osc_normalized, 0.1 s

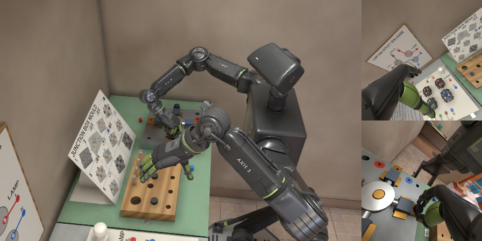R 406 -197 93, 0 0 -100, -98 18 0, 20, tips 14 28 124, 25 63 125, 6 64 125, -10 43 56, -22 42 51. L 352 390 471, 0 0 -100, -100 0 0, 96, tips 15 12 123, 21 -106 124, 4 -106 125, -13 -107 122, -28 -104 102. Base. Camera 278 1019 1173, 6 -77 -63, -99 -10 3

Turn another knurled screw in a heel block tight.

[-0.002, -0.007, -0.001, 0.002, 0.004, -0.321, 0.90, 0.000, 0.000, 0.000, 0.000, 0.000, 0.000, 0.000, -0.006, 0.000, 0.000, 0.000, 0.000, 0.000, 0.000, 0.000, 0.000, 0.000, 0.000, 0.000, 0.000, 0.000, -1.00, 0.000, 0.000, 0.000, 0.000, 0.000, 0.000, 0.000, 0.000, 0.000, 0.000, 0.000, 0.000, 0.000, 0.000, 0.000, 0.000, 0.000, 0.000]
